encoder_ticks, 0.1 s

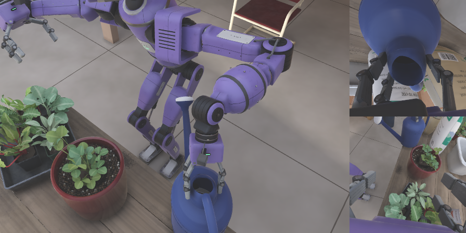R joints 87 71 -10 111 -57 89 -27, 489 -86 478, -1 74 -67, 100 8 6, 128. L joints -46 88 76 110 -101 72 53, 460 598 289, 37 29 -88, -63 77 -1, 83. Torso joints 399. Camera 822 781 1102, -49 -40 -77, -64 77 0
3033,2856,1929,3308,1397,3065,1743,128,1529,3053,2908,3299,893,2866,2653,83,399

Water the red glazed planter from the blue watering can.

3032,2855,1929,3307,1397,3065,1742,128,1527,3082,2905,3299,863,2908,2774,75,399
